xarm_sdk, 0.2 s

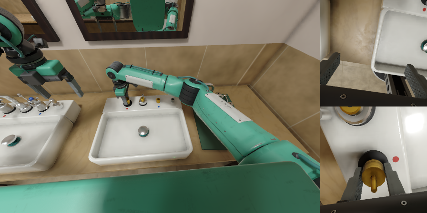R 605 172 132, 0 0 -100, -100 7 0, 35. L 446 333 351, 0 0 -100, 0 -100 0, 110. Base. Camera 132 -3 629, 63 -5 -77, -8 -100 0
right.set_servo_cartesian([605.4, 172.1, 132.0, 179.8, -0.1, -94.2])
right.set_gripper_position(274)
left.set_servo_cartesian([446.0, 333.3, 350.9, -179.8, 0.1, -0.1])
left.set_gripper_position(850)
base.move(0.0, 0.0, 0.0)

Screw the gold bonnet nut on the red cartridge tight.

right.set_servo_cartesian([605.4, 172.2, 131.9, 179.8, -0.2, -96.8])
right.set_gripper_position(245)
left.set_servo_cartesian([445.9, 333.5, 350.6, -179.7, 0.1, 0.0])
base.move(0.1, 0.1, 0.0)
